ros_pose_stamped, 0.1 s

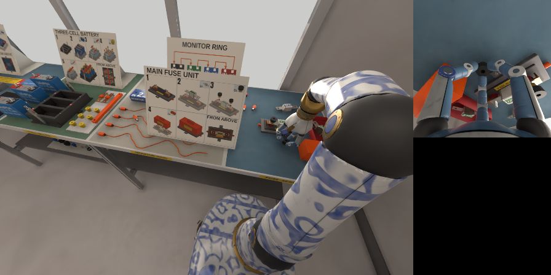R 446 -100 42, -1 -1 -100, 96 29 -1, 22, tips 0 -17 147, 17 10 146, -17 11 147. Base. Camera 13 166 541, 60 13 -79, 21 -98 0
pose: {position: {x: 0.4463, y: -0.0997, z: 0.0416}, orientation: {x: 0.596, y: 0.803, z: -0.007, w: 0.000}}
gripper: {position: 0.0218}
thumb: {thumb_x: 0.0000, thumb_y: -0.0174, thumb_z: 0.1466}
index: {index_x: 0.0166, index_y: 0.0096, index_z: 0.1464}
middle: {middle_x: -0.0172, middle_y: 0.0105, middle_z: 0.1465}
base: {forward: 0.0000, left: 0.0000, turn_left: 0.000}

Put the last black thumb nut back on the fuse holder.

pose: {position: {x: 0.4512, y: -0.1017, z: 0.0736}, orientation: {x: 0.445, y: 0.896, z: -0.004, w: -0.002}}
gripper: {position: 0.0067}
thumb: {thumb_x: 0.0000, thumb_y: -0.0091, thumb_z: 0.1430}
index: {index_x: 0.0061, index_y: 0.0041, index_z: 0.1409}
middle: {middle_x: -0.0062, middle_y: 0.0036, middle_z: 0.1410}
